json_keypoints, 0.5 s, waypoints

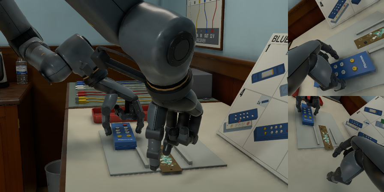R 422 -300 75, -10 11 -99, 74 68 0, 27, tips 17 16 124, 26 76 125, 6 43 75, -13 40 66. L 431 13 31, 0 -11 -99, -100 -6 0, 38, tips 16 -9 123, 27 -83 125, 6 -44 75, -13 -40 67. Camera 230 -805 275, 29 94 -19, 95 -30 0
{"right": {"points": [433.8, -312.8, 193.8, 404.9, -315.7, 75.0, 439.5, -284.0, 75.1], "thumb": [17.0, 16.3, 123.9], "index": [26.2, 76.1, 125.4], "middle": [5.6, 43.4, 74.6], "ring": [-13.1, 40.3, 66.3]}, "left": {"points": [430.3, 25.8, 150.6, 401.7, 11.3, 31.4, 459.8, 14.9, 31.2], "thumb": [16.1, -8.9, 123.1], "index": [26.8, -82.9, 124.9], "middle": [5.6, -44.1, 74.7], "ring": [-13.1, -40.3, 66.7]}}

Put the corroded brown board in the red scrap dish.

{"right": {"points": [433.8, -312.9, 193.8, 404.8, -315.8, 75.0, 439.6, -283.9, 75.1], "thumb": [17.1, 16.0, 123.9], "index": [26.6, 76.1, 125.3], "middle": [5.6, 44.0, 74.3], "ring": [-13.2, 40.5, 66.4]}, "left": {"points": [441.3, -8.3, 174.9, 420.6, -20.4, 55.4, 462.7, -17.4, 55.2], "thumb": [17.2, -21.1, 123.1], "index": [25.8, -70.5, 124.8], "middle": [5.6, -44.0, 74.2], "ring": [-13.2, -40.6, 66.4]}}
